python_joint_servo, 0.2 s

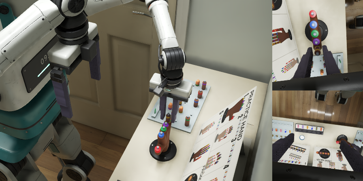R joints 143 30 -97 87 -44 111 -117, 360 -139 477, 0 0 -100, 0 100 0, 128. L joints 112 28 -119 91 -70 72 -35, 496 147 150, 0 0 -100, -100 -1 0, 27. Torso joints 371. Base. Camera 729 -650 1094, -29 65 -70, 92 40 -1
right.servo_j([2.488, 0.518, -1.694, 1.513, -0.772, 1.934, -2.045])
right.gripper.move(0.128)
left.servo_j([1.960, 0.490, -2.083, 1.592, -1.222, 1.261, -0.602])
left.gripper.move(0.027)
torso.move(0.371)
base.move(0.000, 0.000, 0.000)

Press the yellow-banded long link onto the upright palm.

left.servo_j([1.960, 0.491, -2.083, 1.592, -1.222, 1.260, -0.602])
